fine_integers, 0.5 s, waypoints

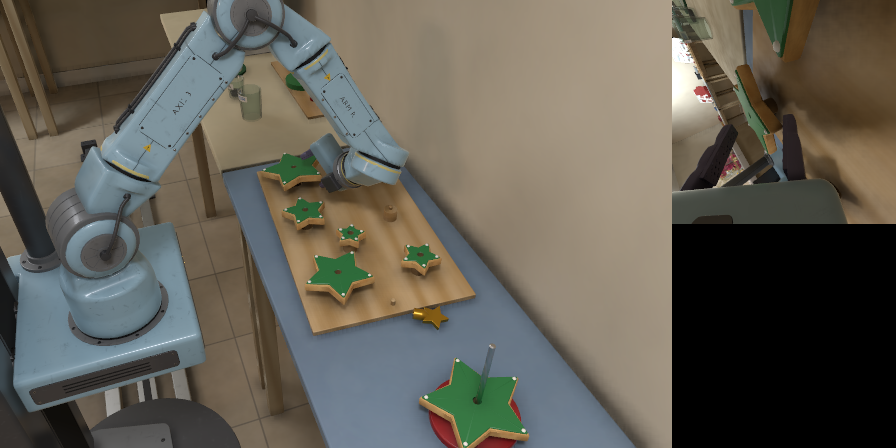R 482 121 42, -28 72 -64, 39 -52 -76, 55. Camera 170 -785 719, 27 72 -64, 94 -35 0
48164,12100,4166,-21814,-6159,1062,5531

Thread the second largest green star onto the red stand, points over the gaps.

47551,13054,6063,-18576,-4750,2355,5532
